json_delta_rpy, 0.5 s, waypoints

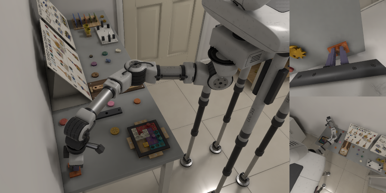R 910 23 25, 16 -6 -99, 31 95 0, 14. Base. Camera 925 586 904, -34 -62 -70, -88 47 2

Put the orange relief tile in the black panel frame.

{"arm": {"position": {"x": -12.7, "y": 0.8, "z": 43.8}, "rotation": {"roll": 0.0, "pitch": 0.0, "yaw": -11.4}, "grip": 0.00}, "base": {"forward": 0.0, "left": -0.2, "turn_left": 0.0}}
